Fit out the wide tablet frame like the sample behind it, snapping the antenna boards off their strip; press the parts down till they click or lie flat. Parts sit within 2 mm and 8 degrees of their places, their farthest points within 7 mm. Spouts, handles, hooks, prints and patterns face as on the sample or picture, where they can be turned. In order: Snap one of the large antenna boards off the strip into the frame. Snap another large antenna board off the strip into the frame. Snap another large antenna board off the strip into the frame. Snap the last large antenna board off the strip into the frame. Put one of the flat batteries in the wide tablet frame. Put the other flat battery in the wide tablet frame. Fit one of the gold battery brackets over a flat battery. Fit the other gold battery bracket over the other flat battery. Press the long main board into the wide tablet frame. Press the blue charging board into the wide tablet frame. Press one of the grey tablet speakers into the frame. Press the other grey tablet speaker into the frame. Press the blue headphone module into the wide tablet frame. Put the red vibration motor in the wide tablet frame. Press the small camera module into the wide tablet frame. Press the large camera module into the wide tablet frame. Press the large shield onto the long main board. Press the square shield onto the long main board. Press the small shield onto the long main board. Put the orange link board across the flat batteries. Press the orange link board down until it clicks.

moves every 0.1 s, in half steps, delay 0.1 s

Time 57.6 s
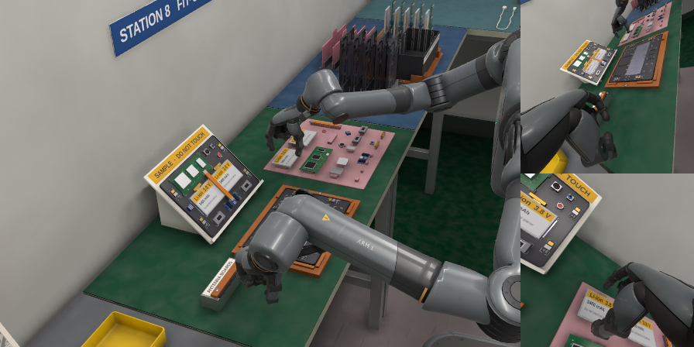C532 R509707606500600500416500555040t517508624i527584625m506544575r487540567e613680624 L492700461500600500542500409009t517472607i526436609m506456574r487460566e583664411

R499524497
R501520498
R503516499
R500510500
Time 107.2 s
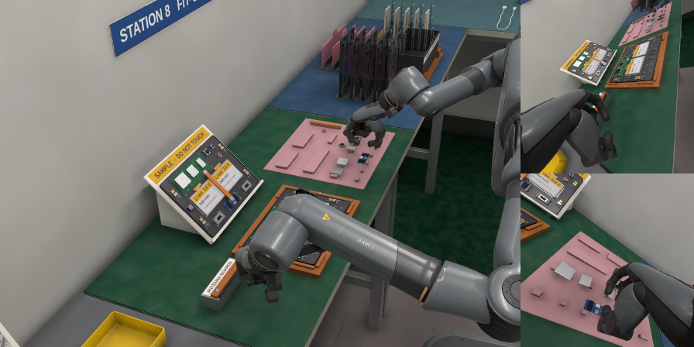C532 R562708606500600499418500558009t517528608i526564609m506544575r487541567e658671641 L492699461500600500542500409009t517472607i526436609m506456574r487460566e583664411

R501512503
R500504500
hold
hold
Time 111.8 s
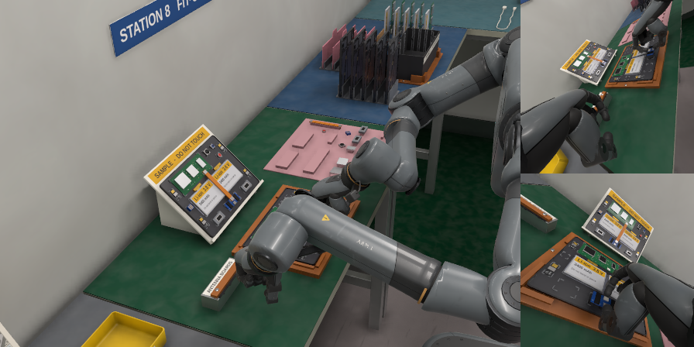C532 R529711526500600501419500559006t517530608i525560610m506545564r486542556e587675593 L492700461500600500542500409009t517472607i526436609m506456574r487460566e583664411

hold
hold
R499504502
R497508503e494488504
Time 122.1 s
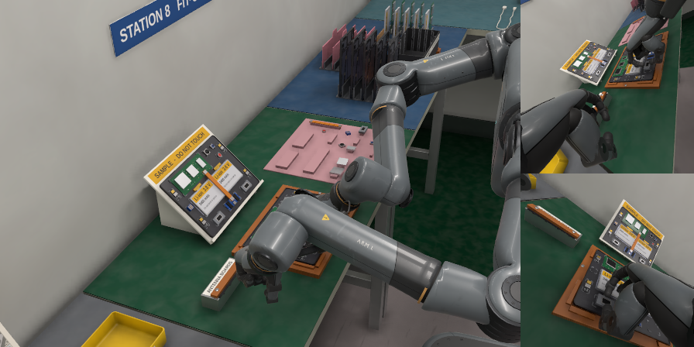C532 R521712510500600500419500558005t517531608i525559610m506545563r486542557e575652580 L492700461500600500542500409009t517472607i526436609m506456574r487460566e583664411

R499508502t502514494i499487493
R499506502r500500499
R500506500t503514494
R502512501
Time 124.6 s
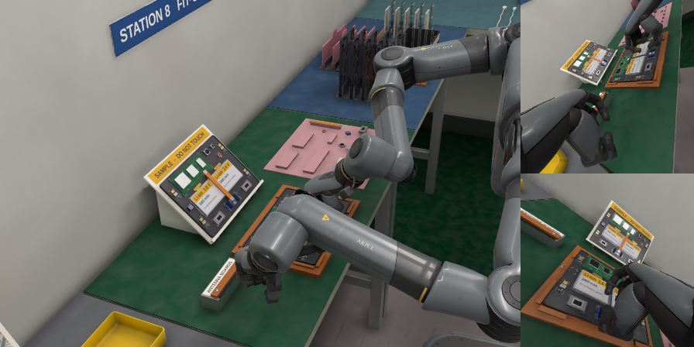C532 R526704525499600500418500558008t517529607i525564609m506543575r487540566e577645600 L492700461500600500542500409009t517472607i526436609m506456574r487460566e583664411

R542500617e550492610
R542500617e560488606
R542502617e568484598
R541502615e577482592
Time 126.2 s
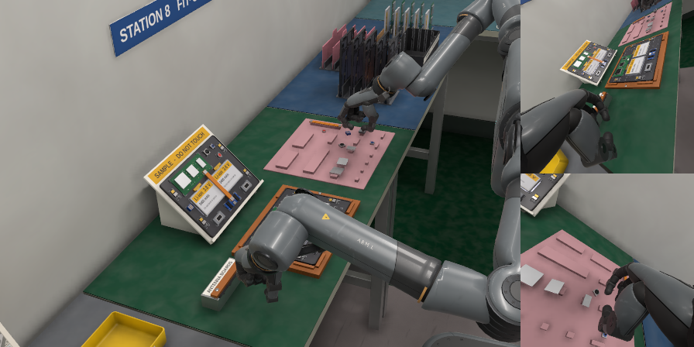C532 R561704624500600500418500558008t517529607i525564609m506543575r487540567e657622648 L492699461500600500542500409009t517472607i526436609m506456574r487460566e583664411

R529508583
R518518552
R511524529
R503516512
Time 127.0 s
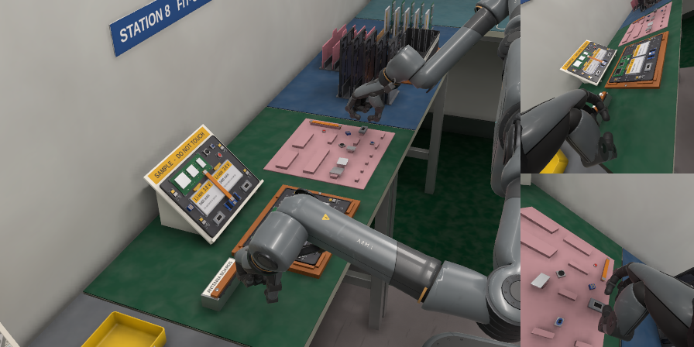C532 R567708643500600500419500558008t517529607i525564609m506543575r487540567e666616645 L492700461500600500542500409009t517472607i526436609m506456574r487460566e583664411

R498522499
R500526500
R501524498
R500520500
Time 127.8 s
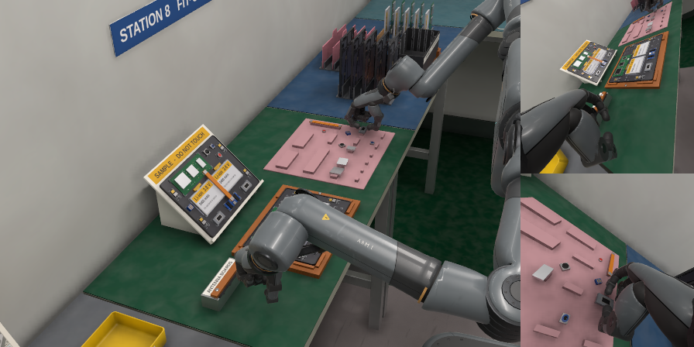C532 R567715643500600500419500558008t517529607i525564609m506543575r487540567e663620647 L492700461500600500542500409009t517472607i526436609m506456574r487460566e583664411

hold
Rt501502500i500498500
Rt501504500i500495500
hold
Ri500495500
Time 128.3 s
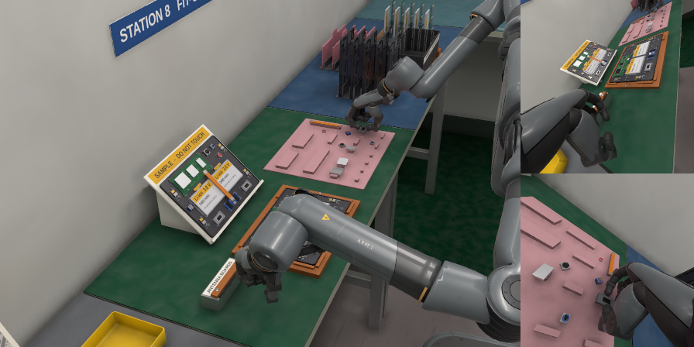C532 R567716643500600500419500558006t517531607i525562609m506543575r487540567e663620647 L492700461500600500542500409009t517472607i526436609m506456574r487460566e583664411

Rt500498500i500499499
Rt500501499i500498498m500500499r500500499
Rt501504498i500496497m500500497r500500497
Rt501506498i500496498
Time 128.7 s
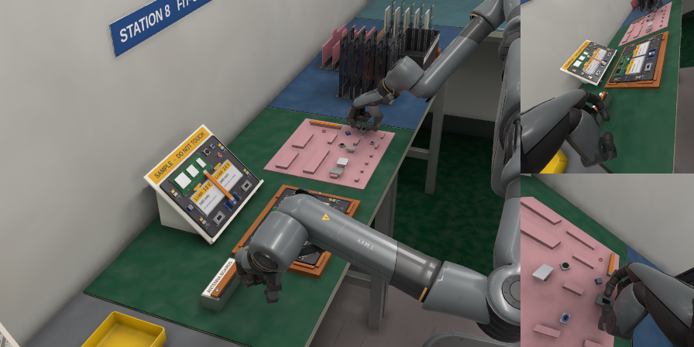C532 R567716643500600500419500558004t517531607i525559608m506543575r487540567e663620647 L492700461500600500542500409009t517472607i526436609m506456574r487460566e583664411

Rm500500497r500500497
Rt501506498i500494498m500500497r500500497
Rm500500497r500500497
Rm500500497r500500497
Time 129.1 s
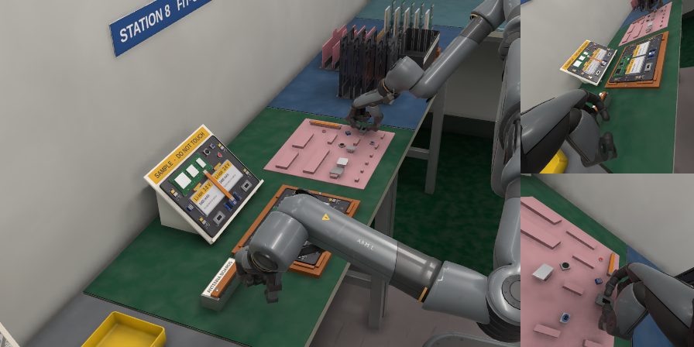C532 R567716643500600500419500558004t517531607i525560609m506544571r487540563e663620647 L492700461500600500542500409009t517472607i526436609m506456574r487460566e583664411

hold
R500498500t501506497m500500497r500500497
R500482500
R499462493
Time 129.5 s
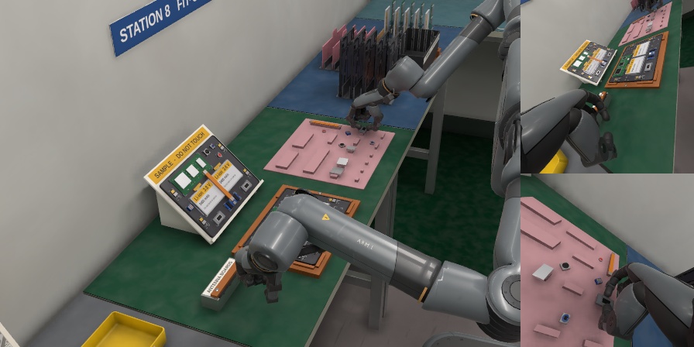C532 R567715643500600500419500558004t517531607i525559609m506544567r487540559e663620647 L492700461500600500542500409009t517472607i526436609m506456574r487460566e583664411

R490448463m500500497r500501499
R479446434
R478464436
R483488449m500501499r500501499
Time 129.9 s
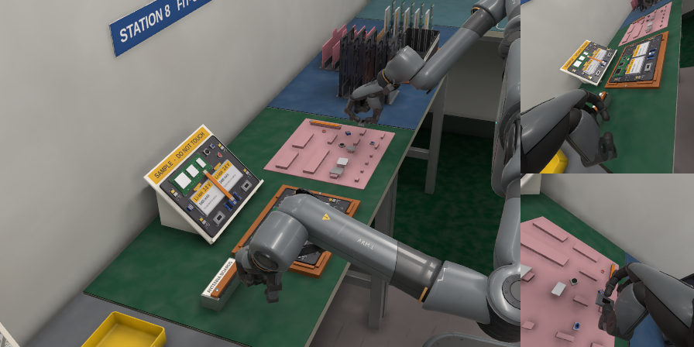C532 R564704632500600500419500558004t517531607i525559609m506544564r487541558e663618647 L492700461500600500542500409009t517472607i526436609m506456574r487460566e583664411

R485498456
R486500459
R486500457
R484500451e475554511
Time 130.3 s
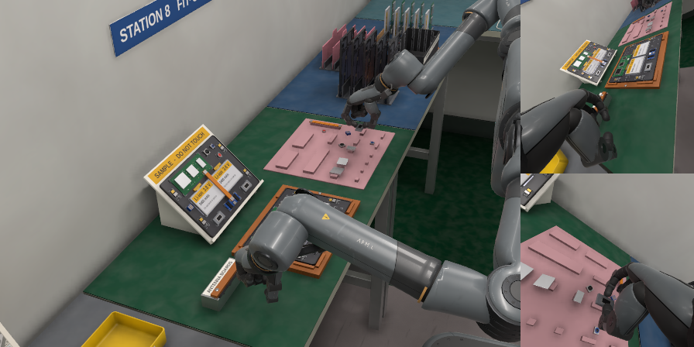C532 R561704624500600500419500558004t517531607i525559609m506545563r487542557e658622648 L492700461500600500542500409009t517472607i526436609m506456574r487460566e583664411

R484500447e479592508
R486502448e473594506
R484498447e463580499
R480498441e454574495
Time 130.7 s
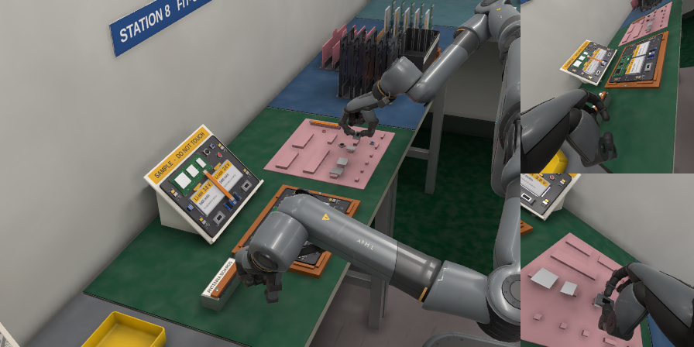C532 R558704612500600500419500558004t517531607i525559609m506545563r487542557e653637650 L492700461500600500542500409009t517472607i526436609m506456574r487460566e583664411

R472500415e425584486
R464502390e391586473
R461502377e375582455
R460500375e371558445
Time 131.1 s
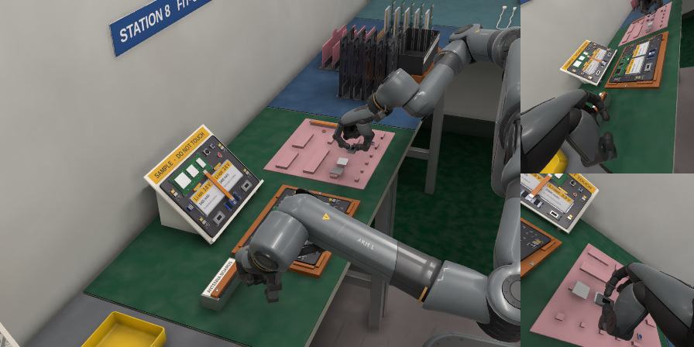C532 R552704592500600500419500558004t517531607i525559609m506545563r487542557e637655647 L492700461500600500542500409009t517472607i526436609m506456574r487460566e583664411

R461498375e374540433
R462500374e380534420
R463502376e394530409
R462504378e407524404
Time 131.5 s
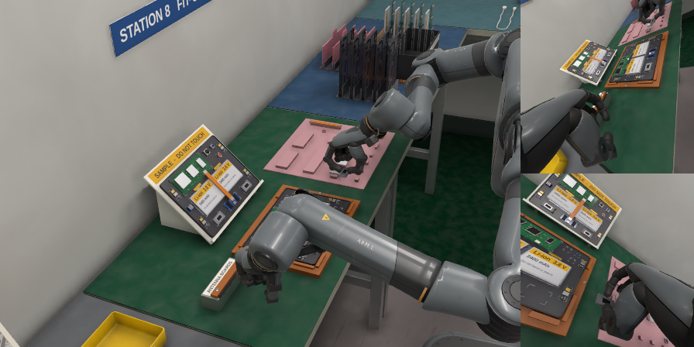C532 R542704562500600501419500558004t517531607i525559609m506545563r487542557e604667627 L492700461500600500542500409009t517472607i526436609m506456574r487460566e583664411

R468514391e428518411
R475526414e452514426
R485532450e478512455
R495532482e498510484
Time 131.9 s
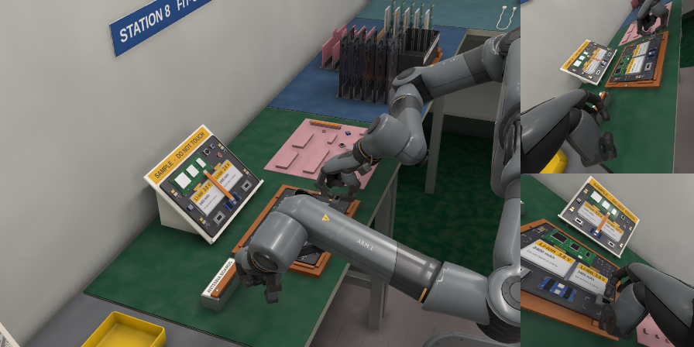C532 R537708543500600501419500558004t517531607i525559609m506545563r487542557e593670613 L492700461500600500542500409009t517472607i526436609m506456574r487460566e583664411

R500522500e503506499
hold
hold
hold
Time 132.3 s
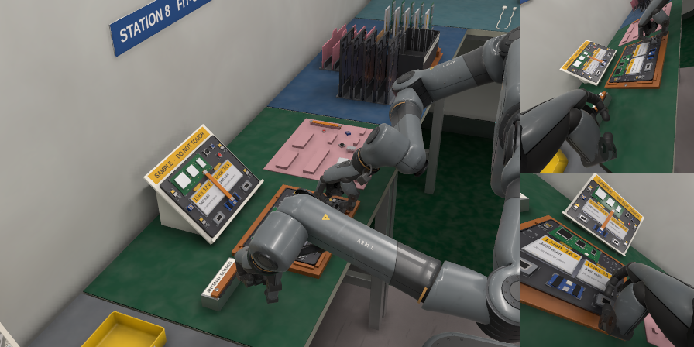C532 R536712542500600500419500558004t517531607i525559609m506545563r487542557e593672611 L492700461500600500542500409009t517472607i526436609m506456574r487460566e583664411

R500504500
R498508499t501510496i499491495m500500501r500501500
R498508499t502512495i499489494
R500508500
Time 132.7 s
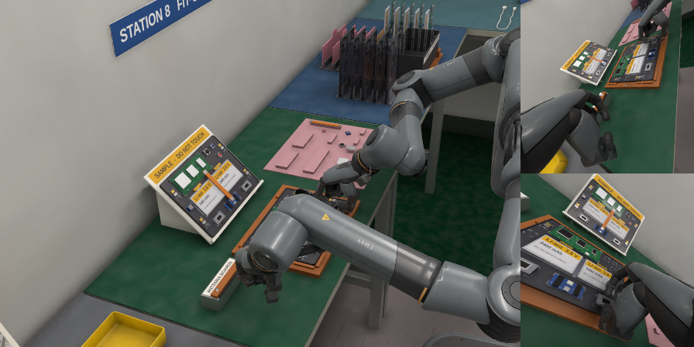C532 R536713542500600500419500558004t517531607i525559609m506545564r487542557e593672611 L492700461500600500542500409009t517472607i526436609m506456574r487460566e583664411

R502506501t502513494i499488493
R502506501m500500499
R502510501
R502516501
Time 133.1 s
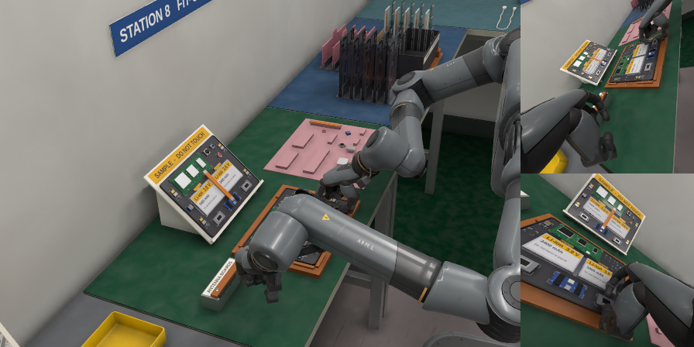C532 R536714542499600500419500558004t517531607i525559609m506545564r486543557e593672611 L492700461500600500542500409009t517472607i526436609m506456574r487460566e583664411

R502524501501498498500
R504530502
R504528502
hold
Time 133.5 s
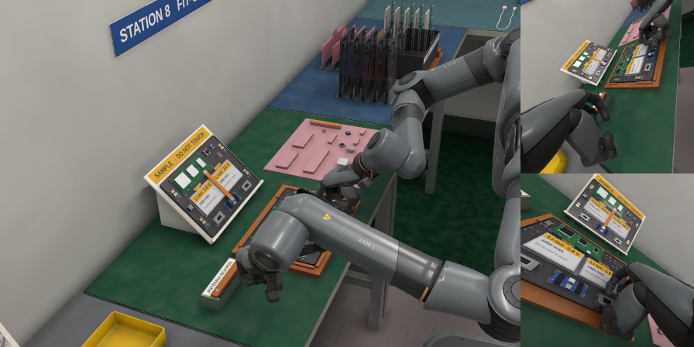C532 R536715542498600500418499558005t517531606i525560608m506545563r486543557e594673611 L492699461500600500542500409009t517472607i526436609m506456574r487460566e583664411

hold
R502516501t502511497i499489496
R502508501t501508498i499492497
R500502500t501503499i500497499
R500498500t500499500i500501500
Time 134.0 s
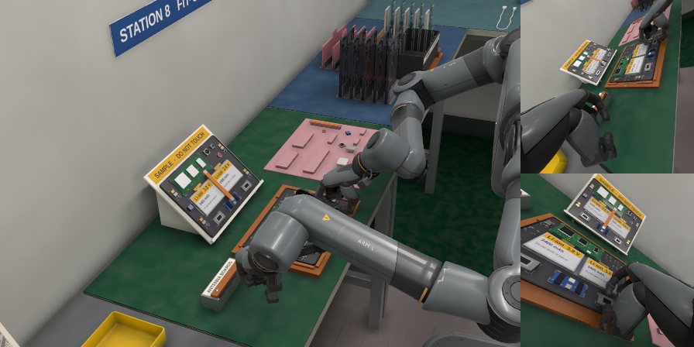C532 R536714542499600500418499558004t517531607i525560608m506545563r486543557e594673611 L492700461500600500542500409009t517472607i526436609m506456574r487460566e583664411

Rt500498499
R500498500i500502499
R500496500t500498500i500503500m500499503r500499502
R500494500i500503500m500499507r500499505
R500482500t500499501i500503501m500498507r500499505
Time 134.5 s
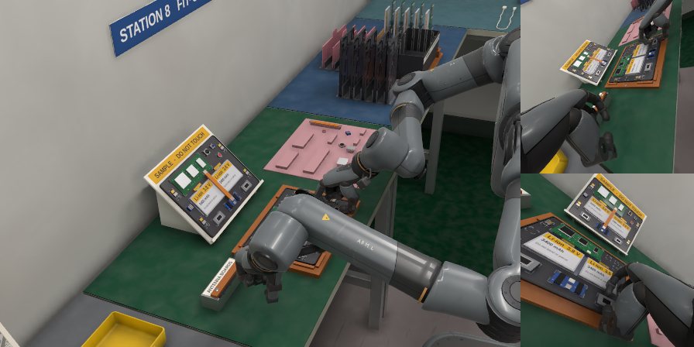C532 R536714542500600500418500557007t517530606i525561608m506544564r486542557e594673611 L492700461500600500542500409009t517472607i526436609m506456574r487460566e583664411

R501466507500498500500t501499501m500500507r500499506
R508456536500484500500m500501505r500499505e516472549
R514458572500470500500m500501504r500499504e543458589
R521472601500458500500e580452615
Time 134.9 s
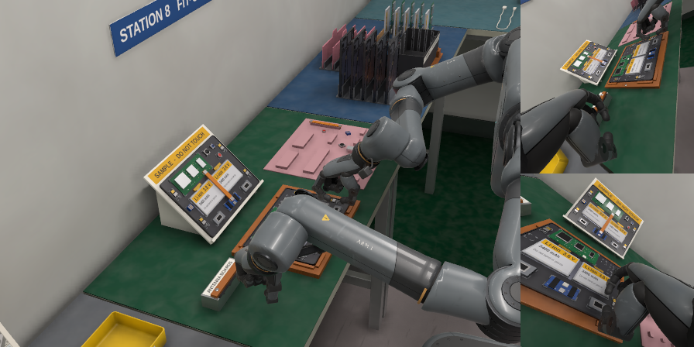C532 R537708545500600500415500553009t517529607i526564609m506543572r487541564e594670616 L492700461500600500542500409009t517472607i526436609m506456574r487460566e583664411

R525488616501450498500r500500501e611446620
R525496621501446498500r500500501e632432612
R525500621500446500500
R524500623498446499500
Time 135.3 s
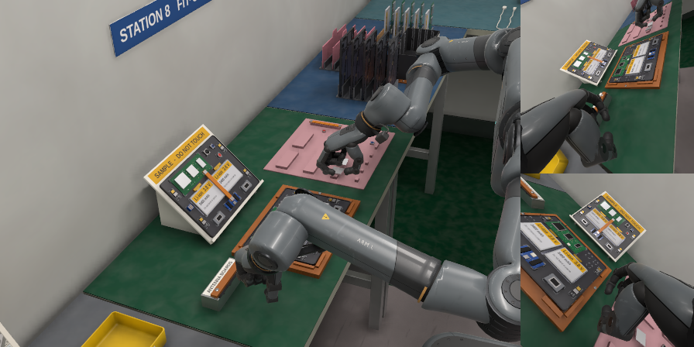C532 R541704569500600501402500520009t517528607i526564609m506544574r487540566e617657640 L492700461500600500542500409009t517472607i526436609m506456574r487460566e583664411

R523500620499448497500
R524500623501448498500
R523500620500448500500
R518496611500452500500
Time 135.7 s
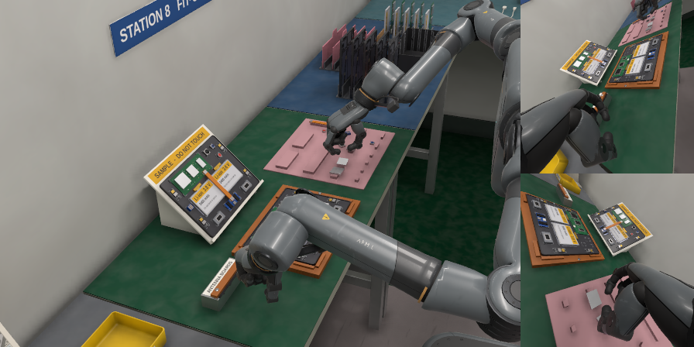C532 R547704596501600501402501479009t517528607i526564609m506544574r487540567e644637650 L492700461500600500542500409009t517472607i526436609m506456574r487460566e583664411

R516496601500456500500
R517500593500458500500
R519502594500458500500
R518502591499458497500
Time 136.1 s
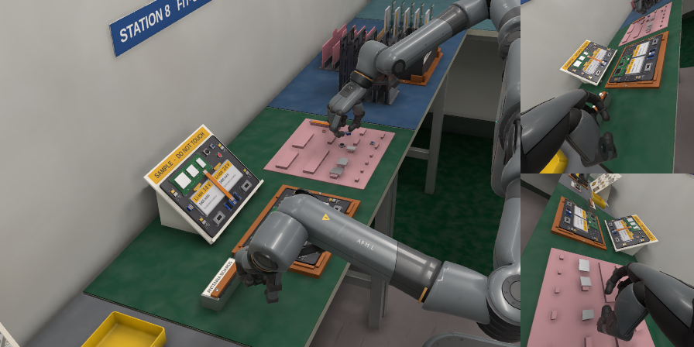C532 R551704619500600501415500448009t517528607i526564609m506544574r487540567e653625649 L492700461500600500542500409009t517472607i526436609m506456574r487460566e583664411

R518506587499456497500
R518514578498456499500
R513526554500470500500
R506532525501486498500
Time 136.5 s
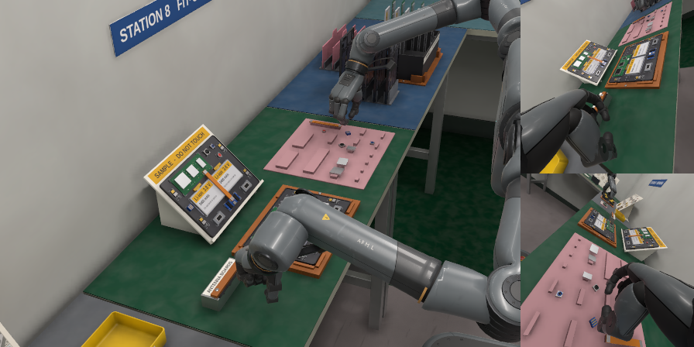C532 R554705638500600500435500424009t517528607i526564609m506544574r487540567e650627650 L492700461500600500542500409009t517472607i526436609m506456574r487460566e583664411

R501522507
hold
R500500500
hold
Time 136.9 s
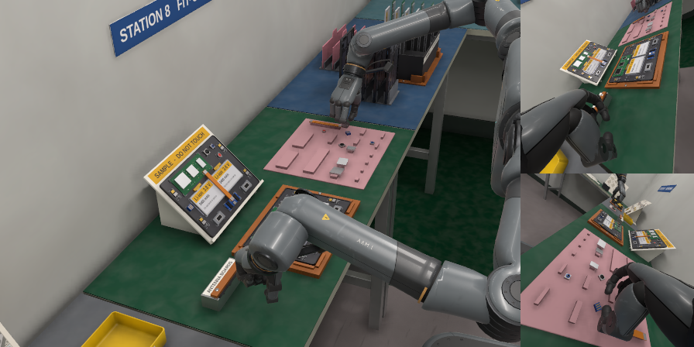C532 R555710642500600500440500420009t517528607i526564609m506544574r487540567e648630650 L492700461500600500542500409009t517472607i526436609m506456574r487460566e583664411

R500502500
R500510500e494494499
R500520500e491500500
R500524500e496508500
R501524498
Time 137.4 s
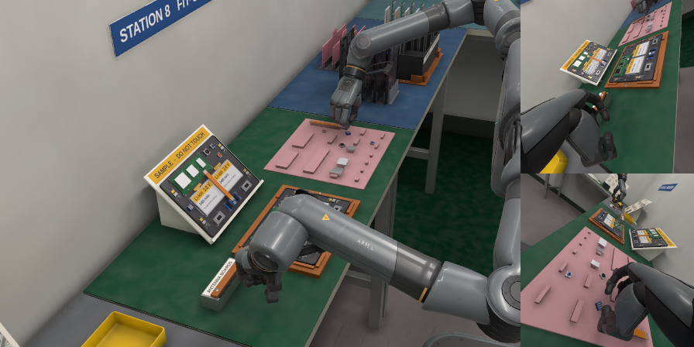C532 R555712642501600500440500420009t517528607i526564609m506544574r487540567e647630650 L492700461500600500542500409009t517472607i526436609m506456574r487460566e583664411

R500520500
R500516500
R500512500
R500508500
